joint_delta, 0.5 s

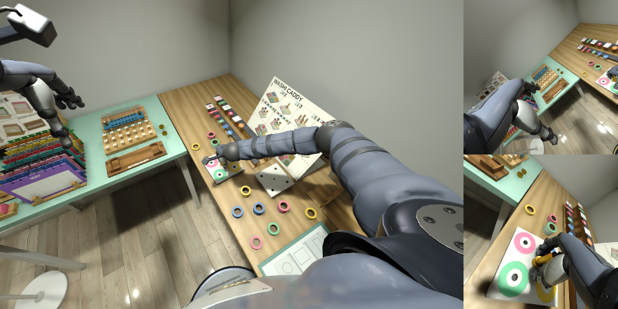R joints 63 32 -102 80 27 -48 81, 594 -154 38, -1 -1 -100, 100 2 -1, 30, tips 15 24 124, 24 69 125, 6 70 125, -10 40 66, -21 39 59. L joints 104 50 -72 122 77 -98 69, 474 172 495, 0 0 -100, -100 0 0, 96, tips 15 12 123, 21 -106 124, 4 -106 125, -13 -107 122, -28 -104 102. Torso joints 844. Base. Head -20 52. Camera 120 -26 728, 58 -21 -79, -34 -94 0

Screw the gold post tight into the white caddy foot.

R636491277438800844099496t501501500i500499500m500498500r500500501l500500501 L501500501500501499500500 B500500500 E501500
